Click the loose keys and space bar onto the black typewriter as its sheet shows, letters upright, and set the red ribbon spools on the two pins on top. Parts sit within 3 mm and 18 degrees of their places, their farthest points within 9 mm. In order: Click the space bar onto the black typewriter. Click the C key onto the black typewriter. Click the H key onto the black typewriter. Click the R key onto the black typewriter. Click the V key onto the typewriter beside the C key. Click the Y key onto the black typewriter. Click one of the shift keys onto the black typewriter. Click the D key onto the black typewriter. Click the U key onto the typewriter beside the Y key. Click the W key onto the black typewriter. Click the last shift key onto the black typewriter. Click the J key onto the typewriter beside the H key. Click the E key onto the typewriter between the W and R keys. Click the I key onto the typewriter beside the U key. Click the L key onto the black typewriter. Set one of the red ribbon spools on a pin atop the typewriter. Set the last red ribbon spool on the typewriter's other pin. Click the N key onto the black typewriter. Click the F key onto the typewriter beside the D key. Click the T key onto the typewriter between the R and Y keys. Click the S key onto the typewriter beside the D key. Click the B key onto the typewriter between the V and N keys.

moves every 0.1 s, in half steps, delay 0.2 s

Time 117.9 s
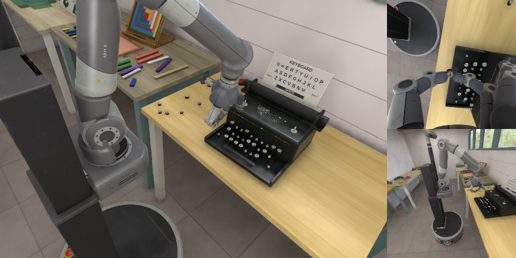C542 R532652430494599512547492588009t500480658i530611668m500512660r470610668e457530397

R568502502507416481500
R572506507507416481500
R576508509507416481500
R578518513506418478500
R578532517506422478500
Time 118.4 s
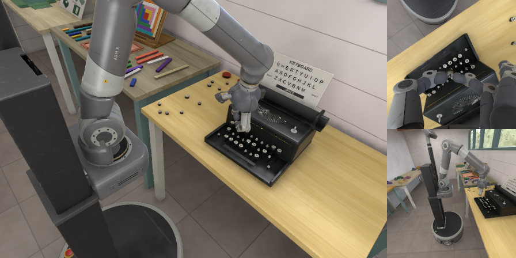C542 R550653430499599517467483593009t500480658i530611668m500512660r470610668e471534400

R569546517505432480500
R555562513505448484500
R534562508502468489500
R516552505501484494500
R503538502500494496500
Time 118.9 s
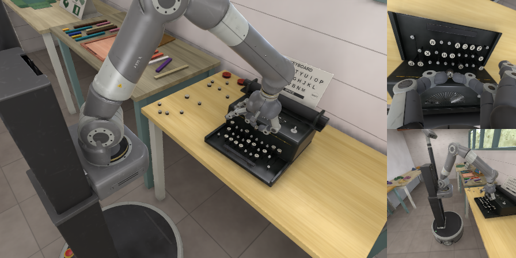C542 R569665434502598522417490555009t500480658i530611668m500512660r470610668e489542400

R500522500
R499510502
hold
hold
hold
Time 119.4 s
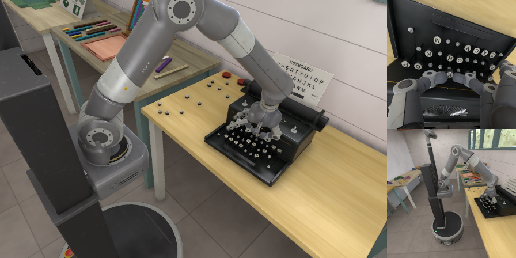C542 R570672434503598522414492551009t500480658i530611668m500512660r470610668e492544401

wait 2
R501502503
R501506505
R501508505502500501500
R502508504
R502510501
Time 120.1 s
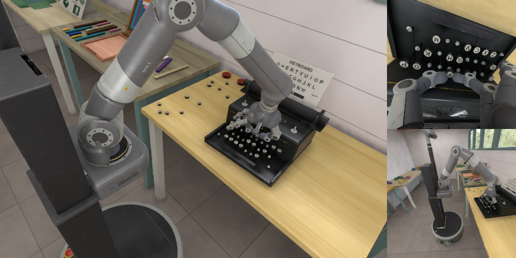C542 R570673435503598522414491551009t500480658i530611668m500512660r470610668e492545401

R500512500
R500514500
R500514500
R500512500
R498514499
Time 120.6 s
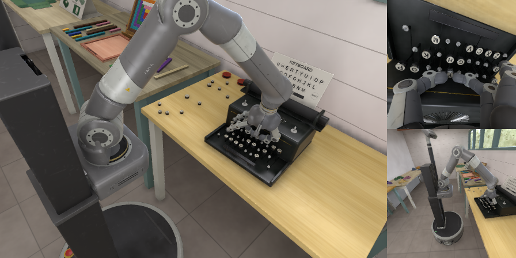C542 R571676436503597523414491551009t500480658i530611668m500513660r470610668e495546401

hold
hold
R498504499
R498496499
R498496499
hold
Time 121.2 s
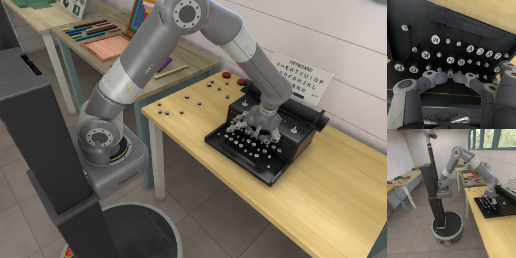C542 R571677436503597523414491551009t500480658i530611668m500513660r470610668e495546401

hold
R498498499t500501500m500498499
R498494499t500500499m500500499
R496482500500502500500t500498500m500502500
R487470502500508500500t500497500m500504500
R463460508498520503500t500494500i500503498m500509500r500503498
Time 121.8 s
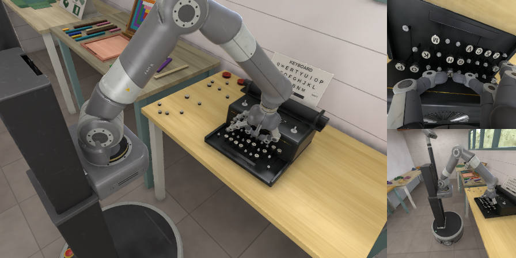C542 R570675435503597523414491551009t500479658i530611668m500512660r470610668e494546401

R434456515498536508500t500486502i500508494m500516500r500508494
R408464523498552511500t500489500i500511492m500515500r500511492
R393476528497560512500t500493499i500510492r500510492
R394488531496562514500t500498499i500506495
R402494533496562514500i500502498r500503497
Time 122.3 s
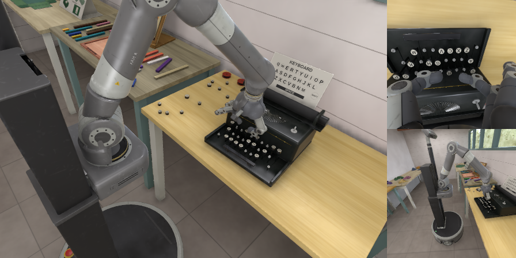C542 R551665440505598520441487580039t500467658i530622660m500529660r470622660e474535403

R410498536497562512500i500504496r500505496
R418500538497560510500
R423500541497558510500i500505496r500503497
R431500543498558511500
R436502546498560511500i500503497
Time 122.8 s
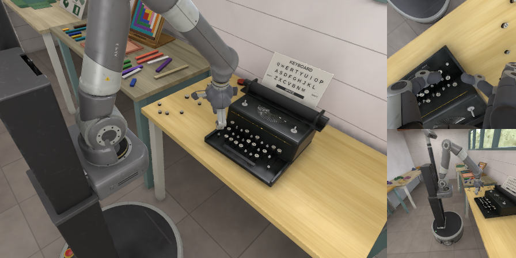C542 R528664449505599515491486599041t500467658i530621660m500531660r470624657e461531403

R440502551498560508500
R447504555498558508500
R453504558498558508500
R458508564499560506500
R461512572499564506500
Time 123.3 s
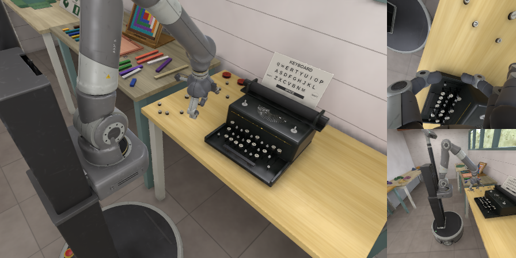C542 R510665465505599509552490585041t500467658i530625657m500531660r470624657e454530407

R466514579497566505500
R471518590498568503500
R477524600498570503500
R482530607499572502500e501538595
R489536611499570502500e495548601
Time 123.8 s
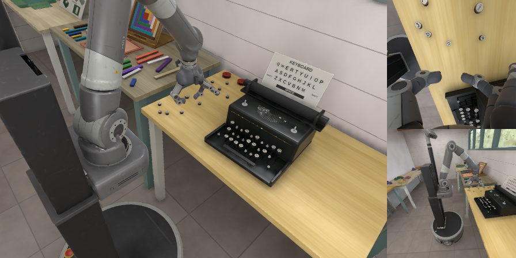C542 R502669485505600504590494543041t500467658i530625657m500531660r470624657e456534419

R493538612500566500500
R500542608500564500500
R502542596501556498500
R502540580501544498500
R504536558501530498500
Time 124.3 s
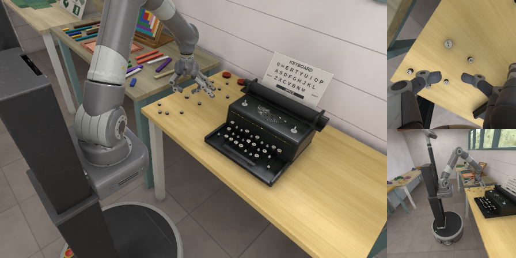C542 R500680515504600498598495480041t500467658i530625657m500531660r470625657e456548447

R504530537503520499500
R505520519503510499500
R502512508503504499500
hold
hold
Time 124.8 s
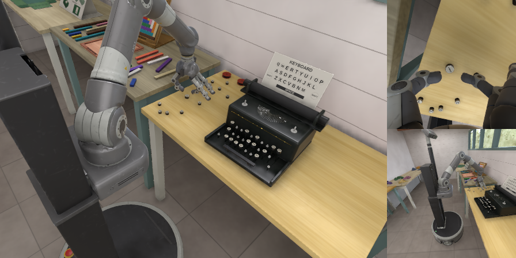C542 R501688527505600497591495459041t500467658i530625657m500531660r470625657e455561461

hold
hold
hold
R501508498t500506500m500495500
R499516497
R499522497m500495500
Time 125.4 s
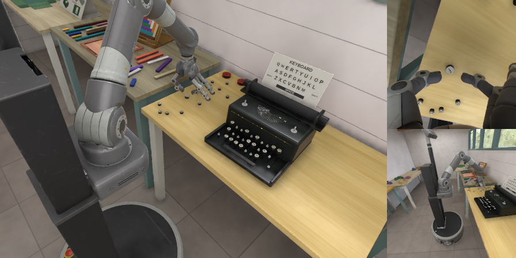C542 R501689527505600498591495459039t500468658i530625657m500530660r470625657e455561461

R501522498t500503500m500495500
R501518498t500502500m500495500
R500512500t500503500m500495500
R500504500t500503500m500495500
Rt500504500m500495500
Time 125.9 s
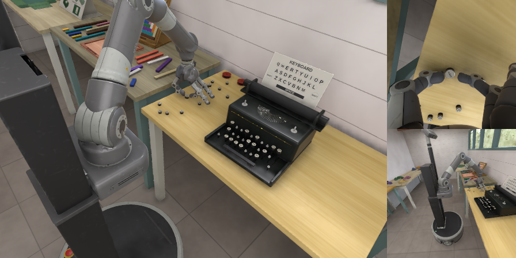C542 R500694527505600498591495459026t500473658i530625657m500523660r470625657e456563463

Rt500504500m500495500
Rt500504500m500495500
Rt500504500m500495500
Rt500500499m500499499
Rt500501498i500495504m500497498r500496504
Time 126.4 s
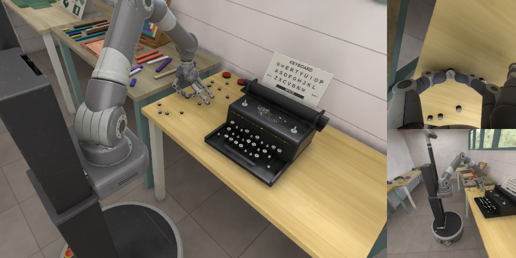C542 R500694527505600498591495459016t500477659i530625657m500516661r470625657e456563463

Ri500493506r500493506
Rt500503499i500493506m500496499r500493506
Ri500493505
Ri500493505r500495503
Ri500494504m500496498r500496503
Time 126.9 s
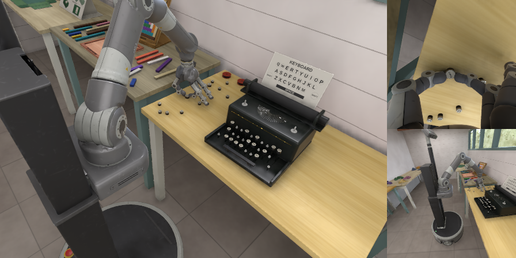C542 R500694527505600498591495459015t500477658i530617663m500516660r470618663e456563463

Rt500502499i500496503r500496503
Rr500496503
hold
R501500498
R501488494
R504474486500504500500
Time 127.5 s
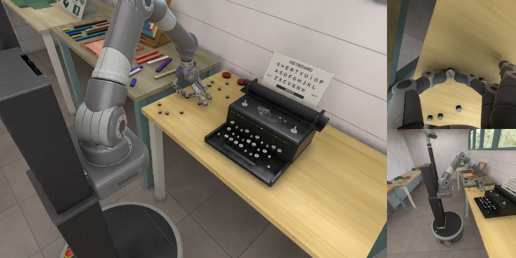C542 R500694527505600498591495459015t500477658i530611668m500516660r470611667e456563463

R509458464500516500500
R515448437499526502500
R523442416501536503500
R529442401502542501500
R533448394500546500500
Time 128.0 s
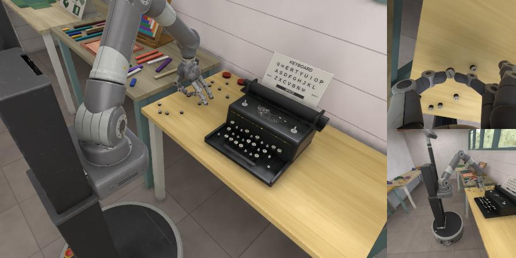C542 R503684517504600498584495446015t500477658i530611668m500516660r470611668e454553453

R534454393499548502500
R539462393499548502500
R541466392499550502500
R546470393499554502500
R549476395499554502500
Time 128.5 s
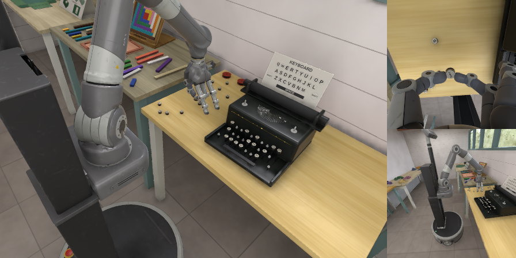C542 R513671488502600498552497415015t500477658i530611668m500516660r470611668e453540435

R556482396499554502500
R560486396499556502500
R563490400497556501500
R566492402497554501500
R571496405497554501500
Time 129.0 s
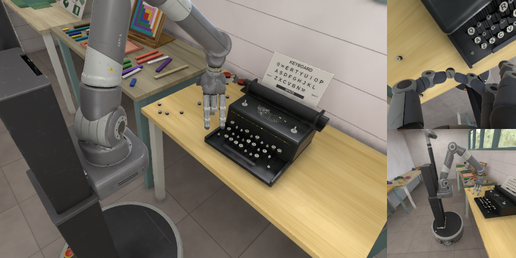C542 R526666461500600499507499400015t500477658i530611668m500516660r470611668e456537427

R575498407497554501500
R579500412497554501500
R581500415497554501500
R584504415497552501500
R585506417498550499500
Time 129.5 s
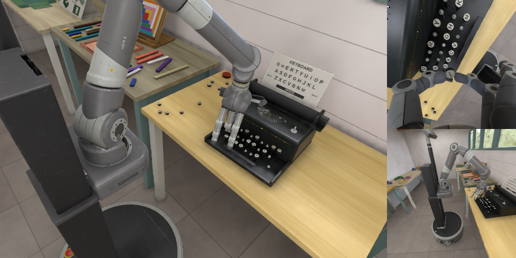C542 R548665433497600498450496413015t500477658i530611668m500516660r470611668e470542429

R585514420498548499500
R585522425498546499500
R573536438498538499500
R555544453498530499500
R532546472498518499500
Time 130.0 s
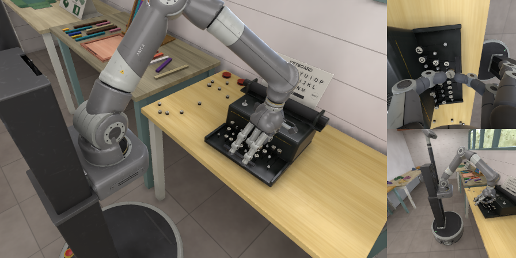C542 R571669411495600498417494445015t500477658i530611668m500516660r470611668e492555432

R516542488499508497500
R506528497
R501514498501500498500
hold
hold
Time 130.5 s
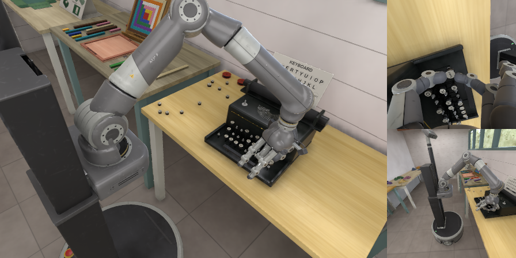C542 R578679405495600498410494456015t500477658i530611668m500516660r470611668e499562433

hold
hold
hold
R500504504
R500506507498502499500
R501508505
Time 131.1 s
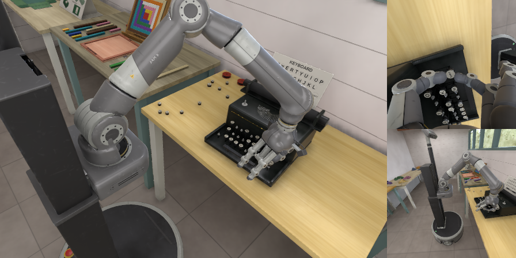C542 R578679405495600498410495456015t500477658i530611668m500516660r470611668e499563433

R500508504
R501510503
R499512502
R500514500
R500514500
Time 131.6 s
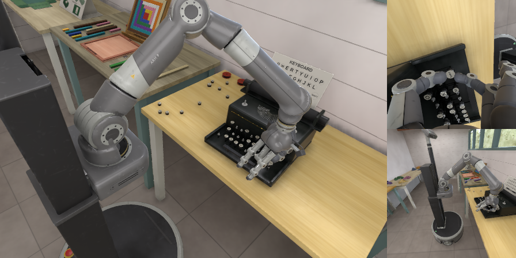C542 R578682406495600498410495457015t500477658i530611668m500516660r470611668e500564434

R500512500
R500514500
hold
R500510500
R500504500
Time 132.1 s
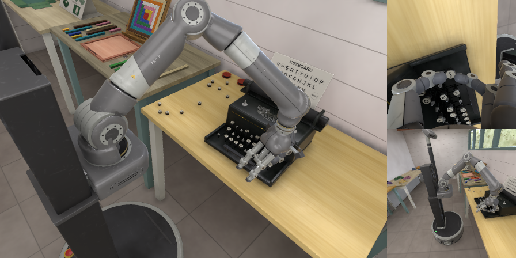C542 R578684406496600498410495457016t500478657i530611668m500517659r470611668e500565435

R500496500
R500496500
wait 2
R500498500t500501500m500498499
R500494500t500500499m500500499
R499482502t500498500m500502500
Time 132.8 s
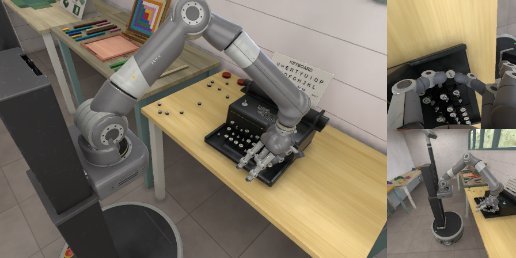C542 R578683406495600498410495457015t500478658i530611668m500516660r470611668e500565435

R495468501t500497500m500503500
R480448507t500493500i500504497m500509500r500504497
R460432514t500493500i500509494m500511500r500509494
R431434527t500495500i500511492r500510492
R406450538499498502500i500508493r500509493
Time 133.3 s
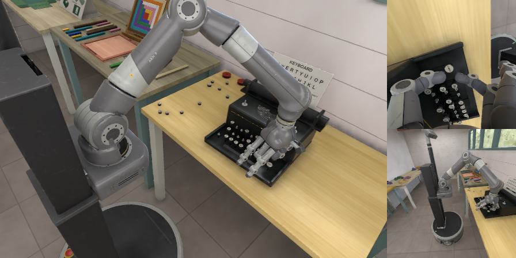C542 R575674407496600498410495457025t500473658i530612666m500521660r470613666e492557434

R392470546499496502500i500504496m500501500r500506495
R389486549499496502500i500505496
R388496553499494502500i500505496r500501499
R391500557499494502500e414458473
R396500560499492502500i500503497r500501499
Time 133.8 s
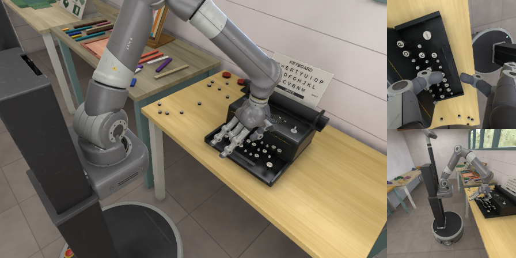C542 R548664419497600498411496454035t500470658i530620661m500528660r470624658e465542432

R399502562501490503500r500502498
R402504570500488504500
R404506574499484502500
R408510579499482502500r500503497
R411514582499480502500
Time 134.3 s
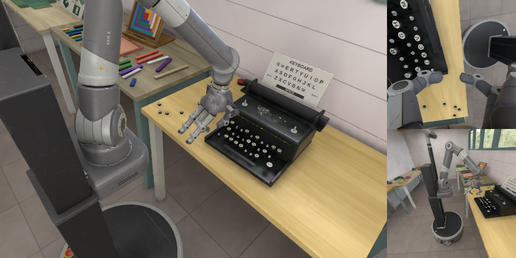C542 R520665437496600497416495446035t500470658i530624657m500528660r470623659e446533422

R418520589502478501500
R422524591502476501500
R426528591501474503500
R430534593502470501500
R434540594502470501500
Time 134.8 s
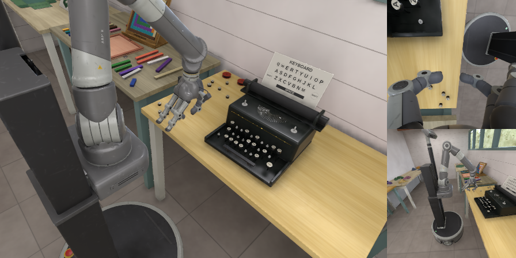C542 R499669458497600496427495431035t500470658i530624657m500528660r470623659e438534424

R438544591502470501500
R449544584502472501500
R460542569502478501500
R472538548502484501500
R483532534502488501500
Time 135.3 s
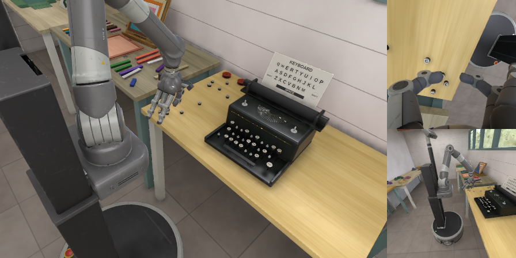C542 R480682485498600494451494413035t500470658i530624657m500528660r470622659e429544443

R492522518
R499514506502498501500
R501506503
hold
hold
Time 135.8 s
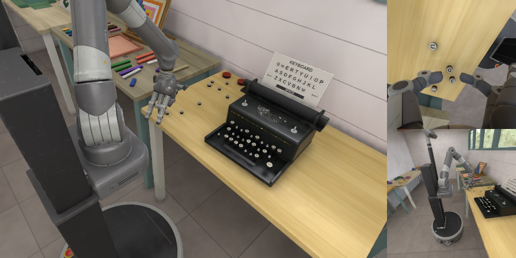C542 R476688491498600494458494410035t500470658i530624657m500528660r470622659e429548448

R501500498
hold
hold
R500508500t500504500m500497500r500502498
R501516498502500501500t500505500m500495500
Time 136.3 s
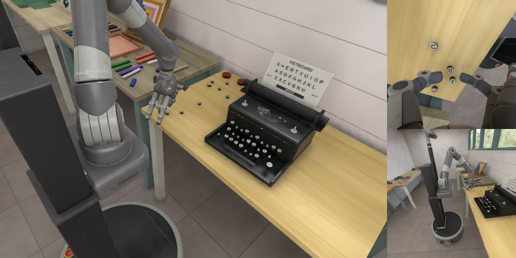C542 R476688491498600495458494410035t500470658i530624657m500528660r470622659e429548448

R501520498502502501500t500505500m500495500
R501522498m500495500
R498518499t500503500m500495500
R500510500t500503500m500495500
R501504498t500503500m500495500
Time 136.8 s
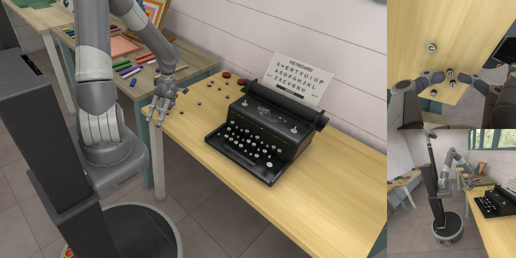C542 R476693491498600495457495410025t500474658i530624657m500522660r470621660e430549450

Rt500504500m500495500
Rt500504500m500495500
Rt500504500m500495500
Rt500504499m500495500
Rt500501499m500498500
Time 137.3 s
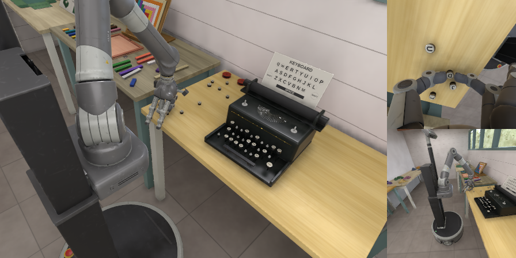C542 R476694491498600495457495410012t500479659i530624657m500514660r470621660e430550451

Rt500501498i500498502m500497498r500502498
Ri500493506r500499501
R501500498t500502499i500493506m500496498r500498502
R501488494500494500500i500493506r500498502
R502476485502486501500i500494504r500498502
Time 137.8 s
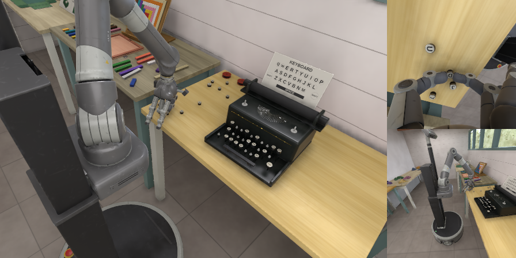C542 R476694491498600495457495410009t500480658i530622659m500513660r470620661e430550451

R505468464501468503500
R511464442501446503500
R515466426502428504500t500503499i500497502r500499501
R519472416504418505500
R520478414502414504500
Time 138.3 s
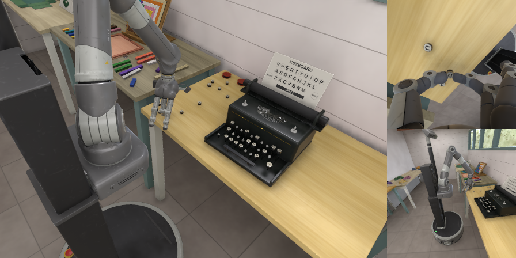C542 R478687481497600496488496401009t500480658i530613666m500512660r470617663e436540437

R522482418502412504500
R525484424502412504500
R529486426503412502500
R531488435503412502500
R531488442502414501500
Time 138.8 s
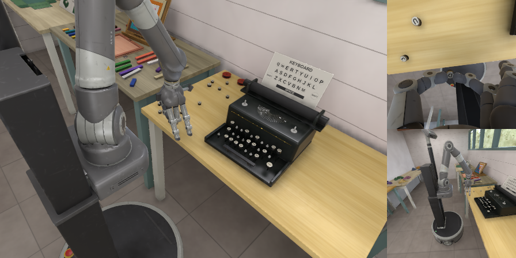C542 R484681459497600498566501425009t500480658i530611668m500513660r470617664e446532417

R535490451502420501500
R536490458502422501500
R536492461502424501500
R538492466502424501500
R541492473502426501500
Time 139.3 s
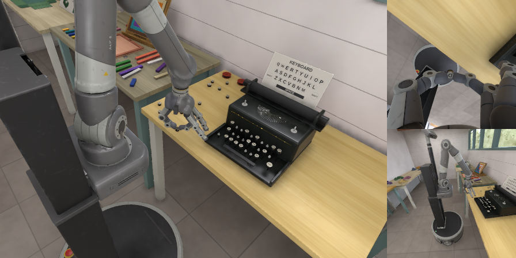C542 R494678444497600499600503495009t500480658i530611668m500513660r470617664e450530407

R544494477502426501500
R547494479503426499500
R549494482503426499500
R551492488503426499500
R553494492503428499500
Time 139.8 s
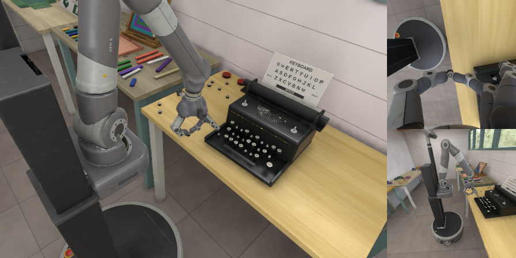C542 R504676438497600499583503556009t500480658i530611668m500513660r470617664e453530407

R559494495504426500500
R561494498504424500500
R567492504504424498500
R570492506504422498500
R577494507505418499500
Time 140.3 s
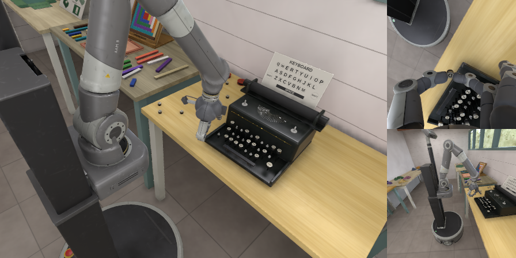C542 R522674436496600501518500598009t500480658i530611668m500513660r470617664e463533410

R583496513505416499500
R582496515504418498500e553524517
R573500514504428498500e549524515
R561506514504442498500
R547510511504458498500
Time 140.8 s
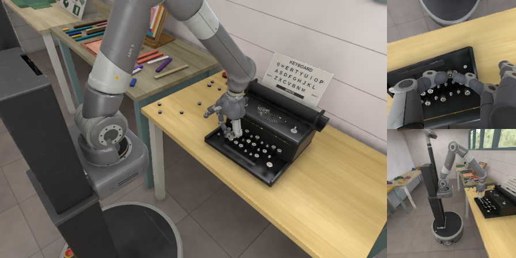C542 R541673438496600502450496586009t500480658i530611668m500513660r470617664e474537414

R530512508504472498500
R513510505501484498500
R506508501
R502504501501498498500
hold
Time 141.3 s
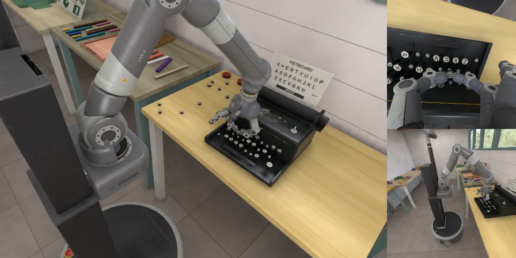C542 R552675441496600503422495562009t500480658i530611668m500513660r470617664e484542415

hold
hold
hold
R499504502499494502500
R501508503499486502500
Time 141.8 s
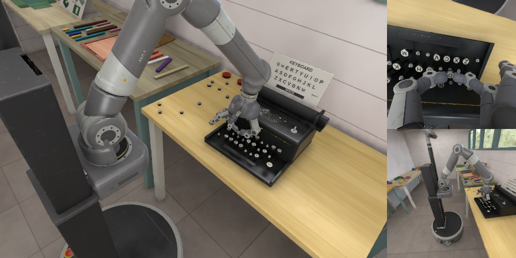C542 R553676441497600503421495561009t500480658i530611668m500513660r470617664e484542415

R503510502499486502500
R502508501500490500500
R502510501
R500512500
R500514500
